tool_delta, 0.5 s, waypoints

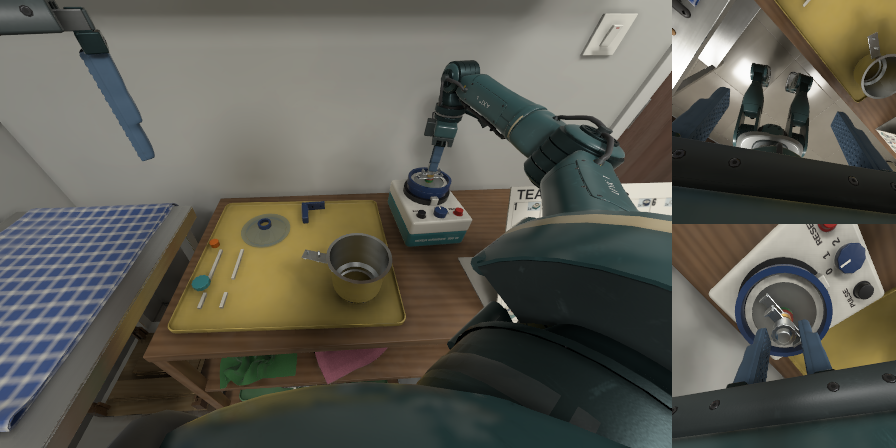R 271 328 616, -1 100 0, -32 0 -95, 31. L -212 85 161, 0 100 0, 82 0 57, 110. Base. Head -35 42. Camera 1311, 0 67 74, 100 0 0

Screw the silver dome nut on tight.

R500500499500500439483 L500500499500500500500 B500500500
